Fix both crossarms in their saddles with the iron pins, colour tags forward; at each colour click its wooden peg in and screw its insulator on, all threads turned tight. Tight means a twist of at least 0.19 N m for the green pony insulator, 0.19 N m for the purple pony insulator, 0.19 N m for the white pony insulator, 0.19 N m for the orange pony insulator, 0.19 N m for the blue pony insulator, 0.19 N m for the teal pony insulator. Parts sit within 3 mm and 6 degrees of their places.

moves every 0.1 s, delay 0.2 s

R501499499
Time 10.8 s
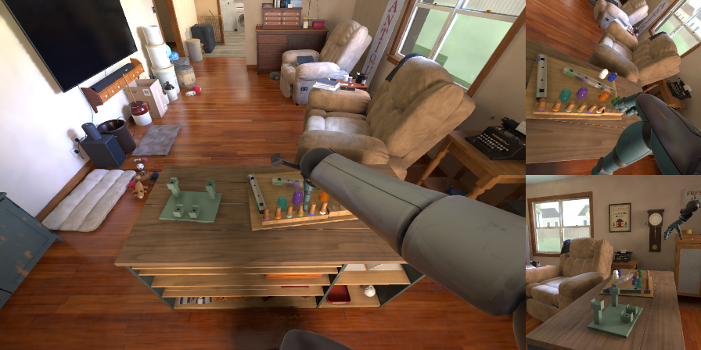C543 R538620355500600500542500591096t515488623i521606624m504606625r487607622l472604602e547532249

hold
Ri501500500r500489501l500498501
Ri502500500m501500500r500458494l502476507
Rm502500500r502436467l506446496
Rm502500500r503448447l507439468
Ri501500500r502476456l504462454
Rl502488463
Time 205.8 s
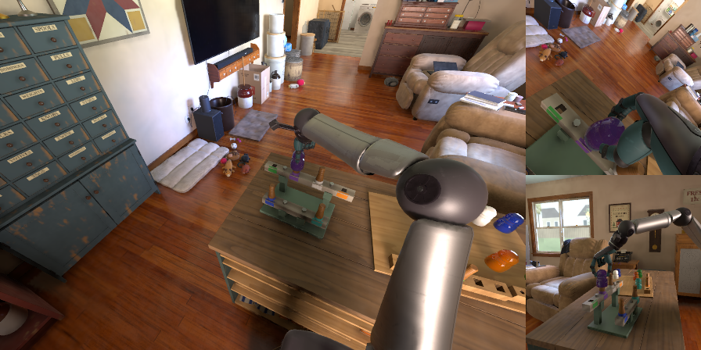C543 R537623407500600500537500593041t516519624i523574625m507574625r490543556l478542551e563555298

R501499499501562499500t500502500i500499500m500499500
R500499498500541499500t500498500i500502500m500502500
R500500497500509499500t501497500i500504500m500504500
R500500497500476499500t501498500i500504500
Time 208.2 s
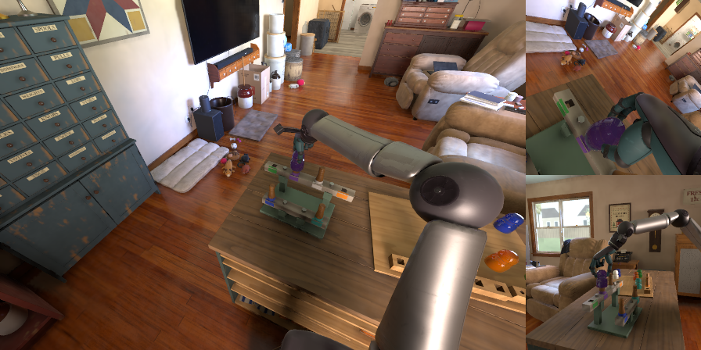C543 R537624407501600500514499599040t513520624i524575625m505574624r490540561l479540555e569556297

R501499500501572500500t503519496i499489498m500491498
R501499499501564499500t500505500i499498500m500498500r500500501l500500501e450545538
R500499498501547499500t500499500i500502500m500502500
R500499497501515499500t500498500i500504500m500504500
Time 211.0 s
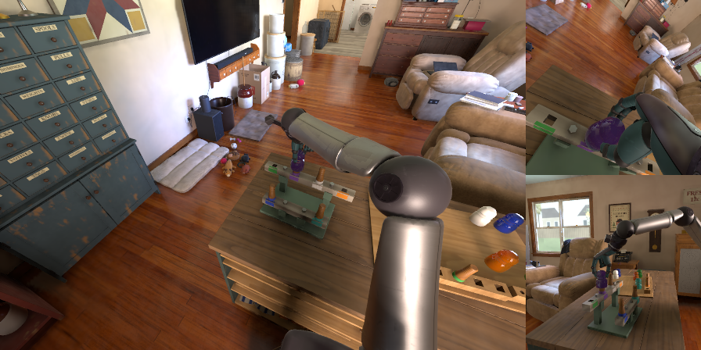C543 R537624407500600501565500576040t515520624i524575625m506575625r490540559l479540554e554556300

R500499497500537499500t500498500i501503500m501504500
Rt500497500i500506500m500506500
hold
Ri500501500m499500500
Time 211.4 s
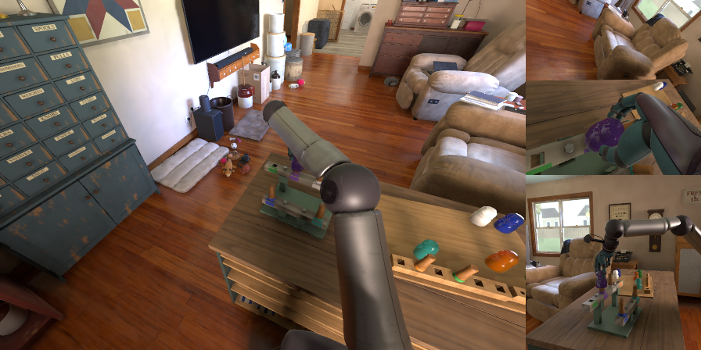C543 R537624407501600502596499528046t514516624i525577625m507578625r490540560l478540555e540568310

Rm500497500
Rt501500500
hold
hold
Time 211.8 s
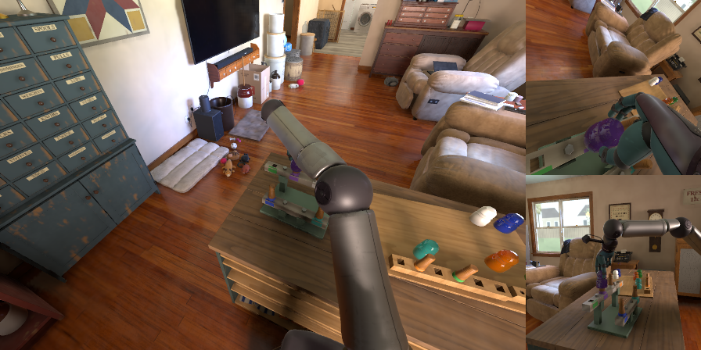C543 R537624407501600501597499525050t514514624i525579625m506579625r490540560l478540555e538571312

R500500498t500499500i499500500r500500502l500500502
Rt500500501l501499502
Rt500501500r500500502l501499503
Ri499499500r500500502
Rm500501500r500500502l500500502
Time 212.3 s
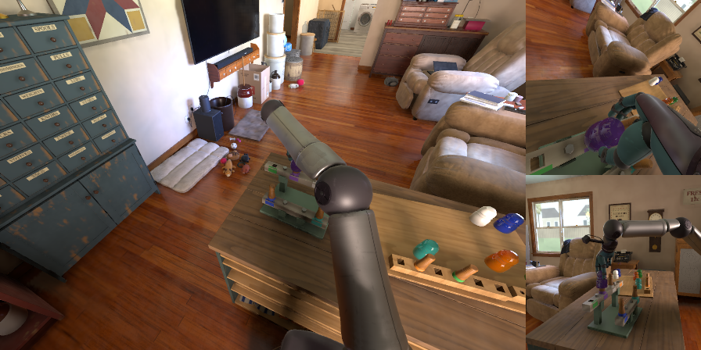C543 R537624407501600501597499525049t515514625i524579625m507578625r490540562l479539557e538571312

Rr500500502
Rr500500502
R501499499500492500500l500500501
R501499499500478500500e519478486
R501499498500460500500
R501498497500445500500
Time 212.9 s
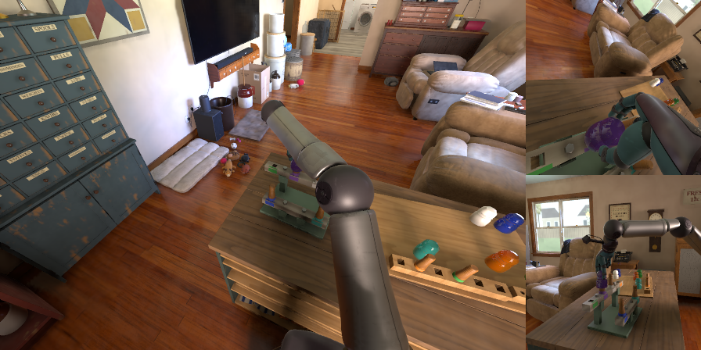C543 R537625407501600501596499529048t515515624i524578625m507579625r490540565l478539559e538570311

R500498497500434499500
R500498497500429499500e558475470
R499499498500428499500
R500498498500431500500
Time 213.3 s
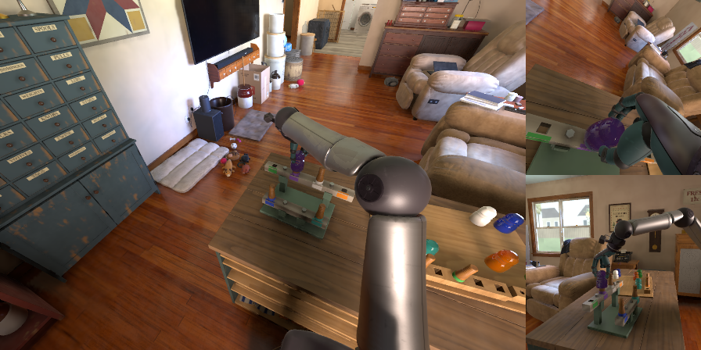C543 R537625407501600500562499579049t515515624i524578625m507579625r490540565l478539559e550558302

R500497499501434500500
R501496499501435500500e568540511
R502496500501436501500t500505500i500495500m500495500e560554520
R503496500501441501500m499500500e544559526
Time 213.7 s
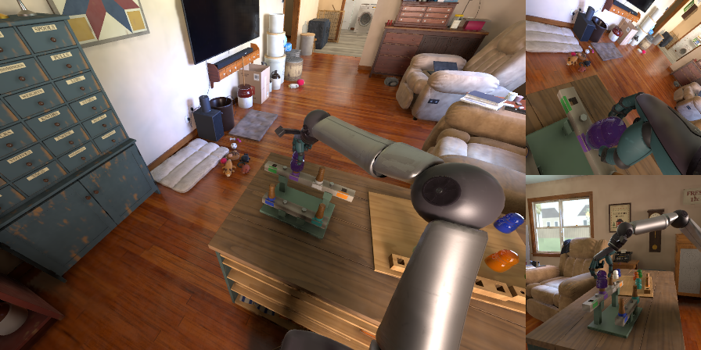C543 R536625407502600500489500599049t515515624i524578625m507579625r490540565l478539559e570557297

R503497500500449501500i500495500m500501500
R502499499500477501500t499505500m500497500
R502500499500508502500t500522495i499489498m500488497r500501498l501501498
R501500498501536501500t502538488i498481495m499480494r500500497
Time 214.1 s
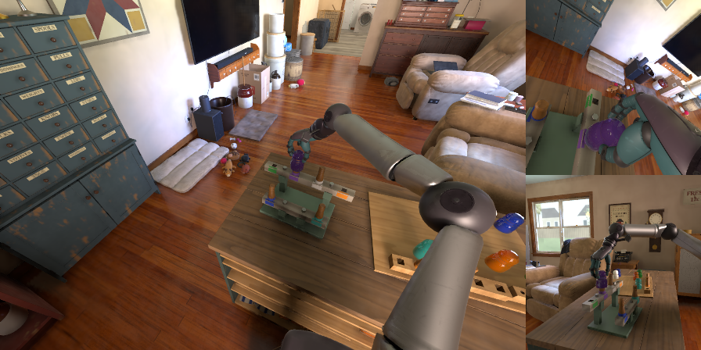C543 R536624407502600501432500573045t516517624i524575626m506578625r490540566l478539559e585573304

R501500498501552501500t504544483i498478493m499479492l501501497
R501500498501560501500t505541484i498478494r500500497e453448479
R502500499501563501500t505541484i498477494m500478493r500500497l500500498
R503500499501565501500t504538487i497479495m500480494r500500497l500500498
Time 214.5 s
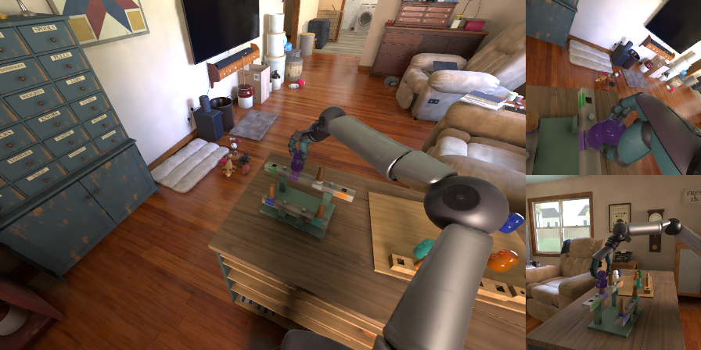C543 R536624407502600501463500593039t515520624i524573625m506576625r490540563l479540557e582567300

R503499499502568501500t504534488i497481495m499481494r500500497l500500498
R503499499502571501500t504530491i497484496m499484496l500501498e434502515
R503499499502574500500t503526493i498486497m499486496r500501497l500501498
R502499499502571500500t501516497i499491498m500492498r500500499l500500499
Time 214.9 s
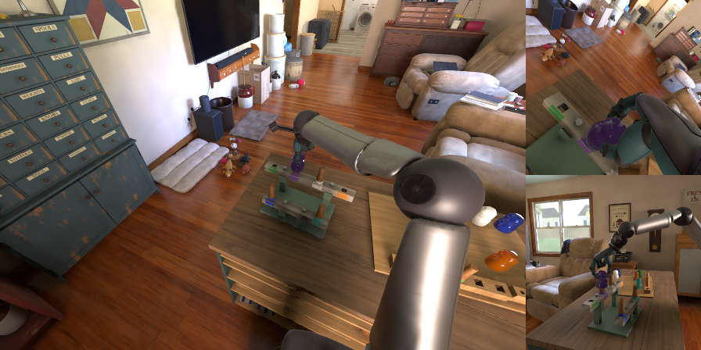C543 R537625407500600500534499594040t515520624i524574625m507576625r490540559l479540554e562555297

R501499498501564499500t499503500i500499500m500499500r500500501l500499501
R501499498501544499500t499499500i500502500m500502500
R500499497500512499500t499498500i500504500m500504500
R500499497500479500500t500495499i500506500m500506500r500500502l500500501e517482488
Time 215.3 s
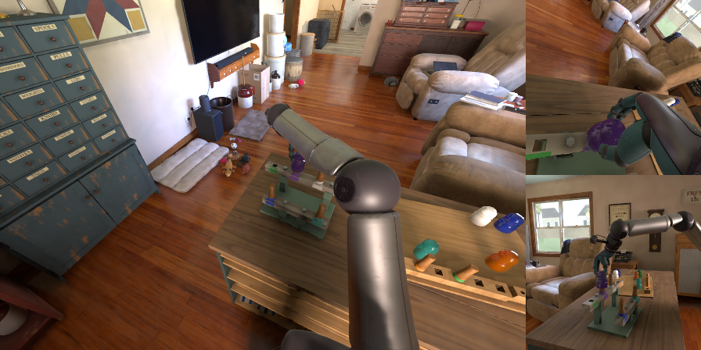C543 R537624407501600502590499543043t516517625i525574626m507576625r491540559l478540554e544563306

R501499497499452500500t500496499i499504500r500500503l500500502
R500499498499436500500i499501500m499500500r500500504
R498499498500429499500t500501500m500497500
R497499498500427499500m500497500r499501503l500500502e563487477
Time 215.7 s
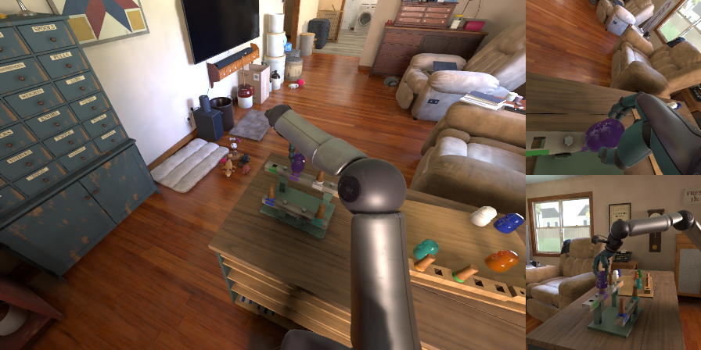C543 R538625407501600501579499561053t515513624i524579626m507581625r491540561l478540555e545562306

R498499497500429499500t500502501r500500502
R499498498500432500500r500500502
R499496499501434501500t500501500l501500502
R500496500501435501500t500502500i500497500m500498500r500500501e563552518
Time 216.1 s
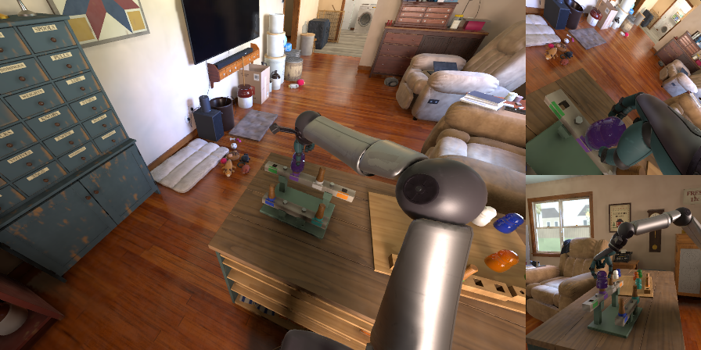C543 R537625407502600499511500599049t515514624i524578626m507578625r490540565l478540558e563555297

R501495500502439501500t500505500i500495500m500499500e548558524
R502496500501445502500i500495500e529557527
R502497499501470502500t499500500i500494500m500501500e514533515
R501498499501501502500t500512498i499494499m500494499r500500499
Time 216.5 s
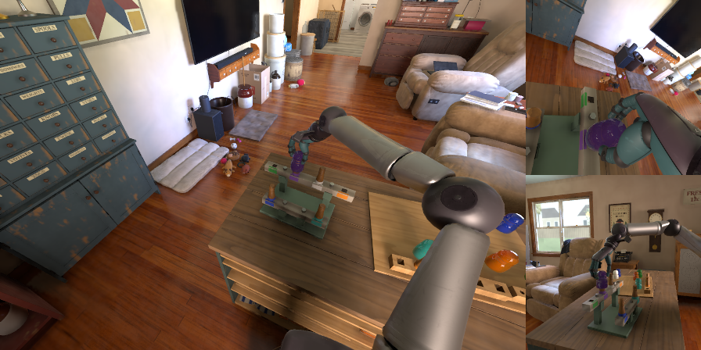C543 R536625407503600500444501583045t516516625i524575626m507577625r490540566l479540559e583568301

R500498498501531501500t501529493i498486497m499486496r500500497l500500498
R500499498501550501500t504544484i498479494m499479493
R500499498501559501500t505543484i498478494m499480493r500500497l501500497e454447478
R500499499501563501500t505543483i498477493m500478492r500500497
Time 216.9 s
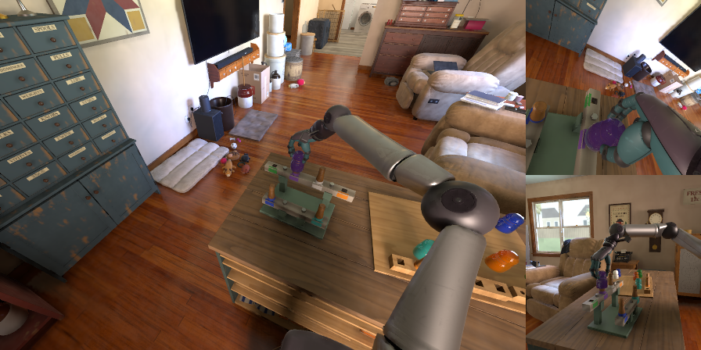C543 R536625407502600501445500584041t514519624i524574626m506575625r490540564l479540558e585572303

R501499499501564501500t505540485i497478494m500479493r500500497l501501498
R501499499502568501500t505537487i497480494m500480494r500500497l500500498e431481502
R502498499502571500500t505532490i497483495m499483495r500500497l500500498
R502498499502573500500t504528492i497485496m499485496l500500498
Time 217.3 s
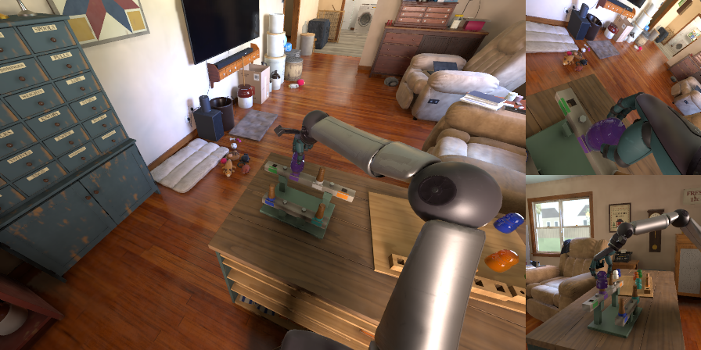C543 R537625407501600500512500599040t514520624i525573626m507576625r490540561l479540555e568556297

R501498499502572500500t502519496i498490498m499490498
R500498499502565499500t500506499i500497499m500497499r500500501l500500501
R500498498501550499500t499500500i501501500m501502500
R500498498500518499500t499498500i501504500m501504500
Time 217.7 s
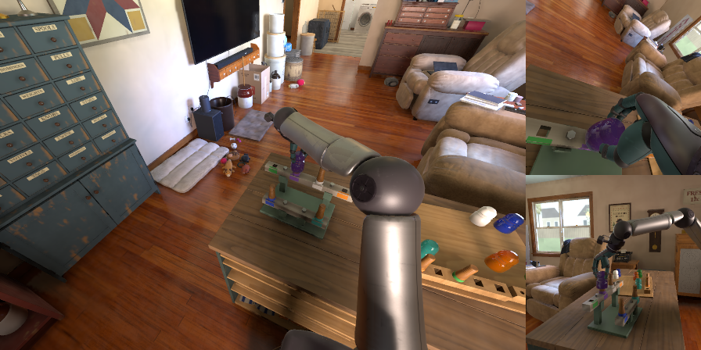C543 R537625407500600501580499560041t516518624i524574625m506575625r491540559l479540553e548558303

R500498497500485499500t500495500i500506500m500506500r500500501e511489492
R501499497499456499500i499505500m500505500r500500502l500500502
R500499497499439500500t501498500i499502500m499501500l501499503
R499500498499431500500t501501500m500497500r500500502
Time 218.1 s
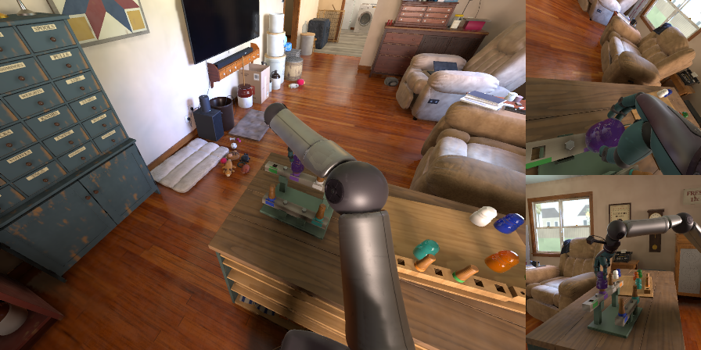C543 R538625407501600502589498545050t514514625i525578625m507580625r491540560l479540555e541565308

R498499498500428500500i499499500r500500502l500499502e562484476
R499499498500429499500t500502500m500498500l500500502
R499498498501432500500r499500502
R500497499501434500500
